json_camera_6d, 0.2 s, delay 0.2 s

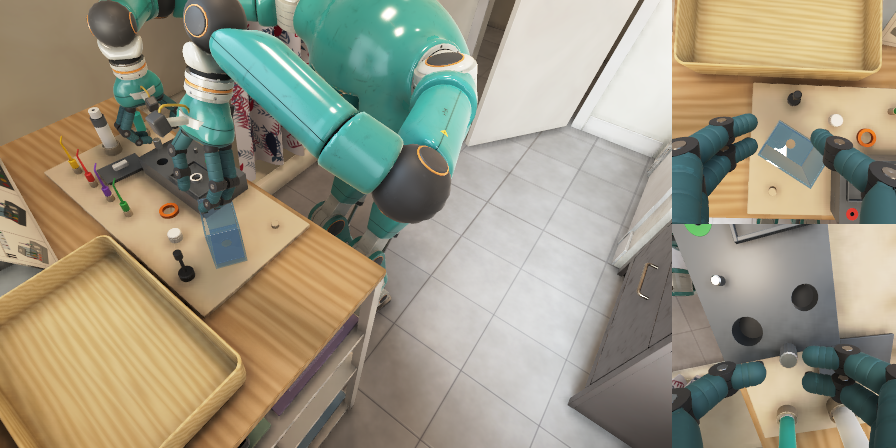R -388 -189 841, -3 65 76, -75 49 -45, 26, tips 0 -22 130, 12 22 131, -12 21 131. L -207 -48 579, -28 81 51, -77 -51 38, 45, tips 0 32 146, 12 -30 147, -12 -30 147. Base. Camera 1451, 4 -65 -76
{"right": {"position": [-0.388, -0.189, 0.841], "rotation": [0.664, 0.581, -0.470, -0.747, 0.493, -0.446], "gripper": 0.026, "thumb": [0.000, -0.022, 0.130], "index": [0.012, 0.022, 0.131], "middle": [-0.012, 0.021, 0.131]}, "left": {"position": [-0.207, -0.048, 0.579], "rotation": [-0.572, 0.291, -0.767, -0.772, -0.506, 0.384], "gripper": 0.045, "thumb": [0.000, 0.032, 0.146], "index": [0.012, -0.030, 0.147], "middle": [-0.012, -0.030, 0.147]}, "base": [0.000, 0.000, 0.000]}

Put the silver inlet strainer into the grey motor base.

{"right": {"position": [-0.388, -0.178, 0.852], "rotation": [0.665, 0.581, -0.470, -0.747, 0.492, -0.447], "gripper": 0.020, "thumb": [0.000, -0.020, 0.128], "index": [0.012, 0.017, 0.130], "middle": [-0.012, 0.016, 0.130]}, "left": {"position": [-0.207, -0.048, 0.580], "rotation": [-0.572, 0.291, -0.767, -0.772, -0.506, 0.384], "gripper": 0.045, "thumb": [0.000, 0.032, 0.146], "index": [0.012, -0.030, 0.147], "middle": [-0.012, -0.030, 0.147]}, "base": [0.000, 0.000, 0.000]}
